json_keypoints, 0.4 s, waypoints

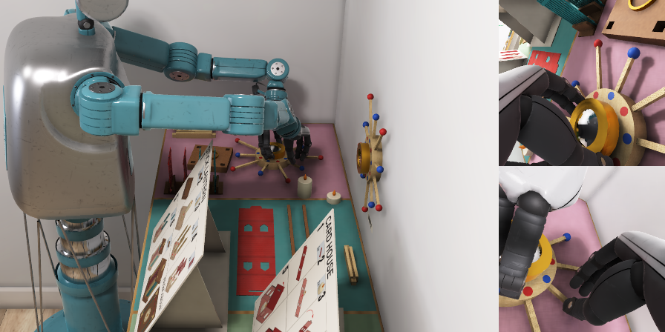R 614 -15 41, 4 4 -100, 82 57 6, 13, tips 15 33 124, 21 61 125, 4 61 125. L 571 54 41, 19 -17 -97, 67 75 0, 68, tips 15 -4 125, 21 -89 126, 4 -86 126. Base. Camera -50 -1600 1067, 27 81 -52, 95 -31 1
{"right": {"points": [609.3, -19.2, 161.1, 600.8, -24.0, 40.3, 628.2, -5.2, 42.2], "thumb": [15.0, 32.6, 124.3], "index": [20.8, 60.9, 125.3], "middle": [4.4, 61.0, 125.0]}, "left": {"points": [547.5, 74.9, 156.6, 600.1, 87.0, 40.7, 541.5, 21.3, 40.8], "thumb": [15.3, -4.4, 124.7], "index": [21.4, -88.6, 125.7], "middle": [3.7, -86.4, 125.6]}, "base": [0.0, 0.0, 0.000]}

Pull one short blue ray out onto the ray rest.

{"right": {"points": [604.3, -16.8, 148.6, 598.2, -20.6, 27.7, 625.5, -1.5, 30.3], "thumb": [15.1, 32.5, 124.4], "index": [20.8, 61.0, 125.3], "middle": [4.4, 60.9, 125.1]}, "left": {"points": [547.6, 75.0, 155.5, 594.2, 80.5, 39.7, 547.5, 28.0, 39.7], "thumb": [15.3, -11.5, 124.7], "index": [20.9, -83.5, 125.7], "middle": [4.0, -82.4, 125.2]}, "base": [0.0, 0.1, 0.000]}
